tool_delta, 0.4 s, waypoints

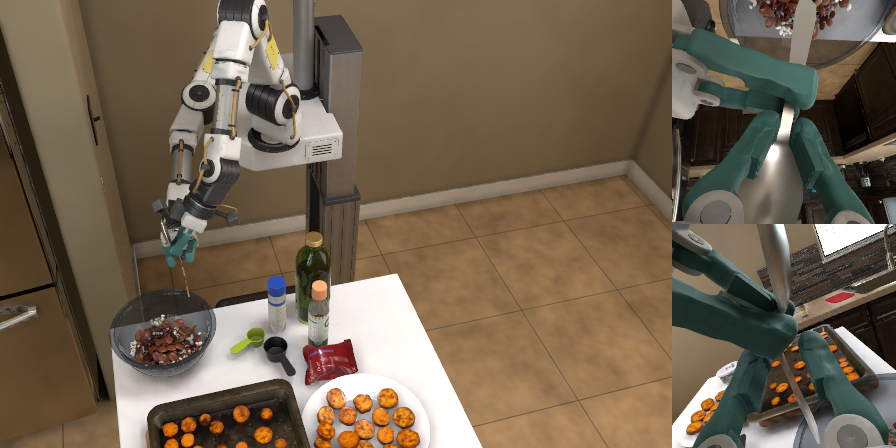R -290 1101 1101, 19 -23 -95, -96 14 -23, 21. L -294 1072 1104, -48 82 -30, 19 -23 -95, 7. Camera 1346, 2 67 74, 100 -3 0

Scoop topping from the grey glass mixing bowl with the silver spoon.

R500500500500500500479 L500501501500500500523
